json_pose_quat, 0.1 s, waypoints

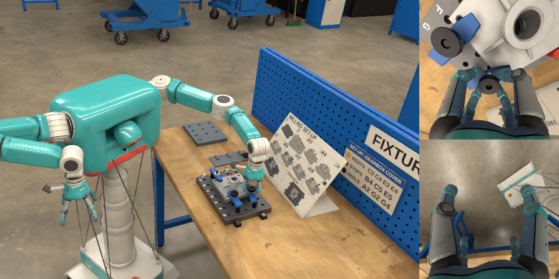R 290 -360 166, -1 0 -100, -17 98 0, 126, tips 0 -73 123, 72 0 123, 0 72 123, -72 0 123. L 617 225 88, 0 0 -100, -94 33 0, 24, tips 0 20 122, 18 0 123, 0 -18 122, -19 0 123. Base. Camera 1200 -866 1079, -51 68 -53, 77 63 6
{"right": {"position": [0.290, -0.360, 0.166], "rotation": [0.005, 0.087, -0.996, 0.000], "gripper": 0.126, "thumb": [0.000, -0.073, 0.123], "index": [0.072, 0.000, 0.123], "middle": [0.000, 0.072, 0.123], "ring": [-0.072, 0.000, 0.123]}, "left": {"position": [0.617, 0.225, 0.088], "rotation": [0.001, 0.578, -0.816, 0.001], "gripper": 0.024, "thumb": [0.000, 0.020, 0.122], "index": [0.018, 0.000, 0.123], "middle": [0.000, -0.018, 0.122], "ring": [-0.019, 0.000, 0.123]}, "base": [0.000, 0.000, 0.000]}

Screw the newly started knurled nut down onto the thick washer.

{"right": {"position": [0.288, -0.360, 0.166], "rotation": [0.001, 0.085, -0.996, -0.001]}, "left": {"position": [0.617, 0.226, 0.091], "rotation": [-0.002, 0.569, -0.822, 0.000], "gripper": 0.036, "thumb": [0.000, 0.028, 0.122], "index": [0.027, 0.000, 0.122], "middle": [0.000, -0.027, 0.122], "ring": [-0.027, 0.000, 0.122]}, "base": [0.000, 0.000, 0.001]}
